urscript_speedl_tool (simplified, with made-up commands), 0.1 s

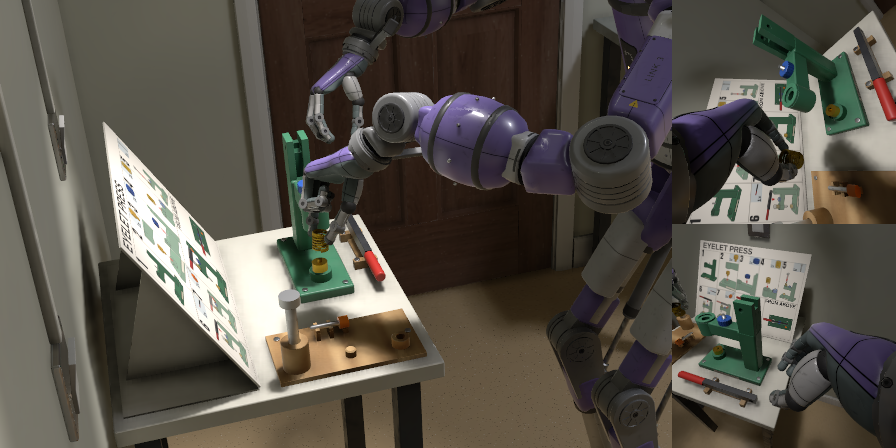R -44 740 1649, 11 88 -46, -97 0 -24, 30, tips 15 25 125, 21 69 125, 4 70 125, -12 70 122. L -76 747 1321, -33 88 -33, 69 -1 -72, 10, tips 15 -28 124, 15 -63 126, 6 -44 65, -10 -42 57. Base. Camera 904, -4 49 87, 100 7 0

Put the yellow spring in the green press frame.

right: speedl(in_tool([0.000, 0.000, 0.000, 0.00, 0.00, 0.00]), a=5)
right: rq_move(175)
right: set_thumb([0.000, 0.000, 0.000])
right: set_index([0.000, 0.000, 0.000])
right: set_middle([0.000, 0.000, 0.000])
right: set_ring([0.000, 0.000, 0.000])
left: speedl(in_tool([0.032, -0.127, -0.156, 0.02, -0.26, -0.02]), a=5)
left: rq_move(255)
left: set_thumb([0.000, 0.000, 0.000])
left: set_index([0.000, 0.000, 0.000])
left: set_middle([0.001, -0.006, -0.014])
left: set_ring([0.000, 0.000, 0.000])
set_base([0.000, 0.000, 0.00])
